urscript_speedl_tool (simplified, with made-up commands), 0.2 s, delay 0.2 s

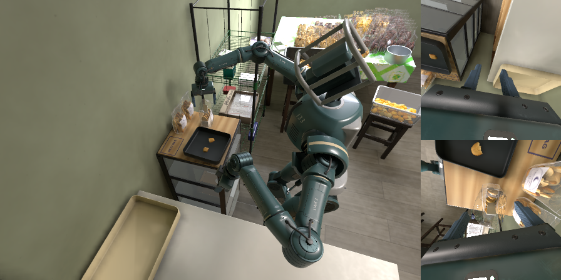R -98 823 1018, 0 100 0, -99 0 -11, 100. L -29 825 499, -39 91 14, -34 0 -94, 42. Base. Camera 1874, -6 74 67, 100 8 0

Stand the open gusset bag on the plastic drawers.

right: speedl(in_tool([0.003, -0.002, 0.003, -0.02, 0.03, 0.34]), a=5)
right: rq_move(24)
left: speedl(in_tool([0.000, 0.000, 0.000, 0.00, 0.00, 0.00]), a=5)
left: rq_move(157)
set_base([0.000, 0.000, 0.00])
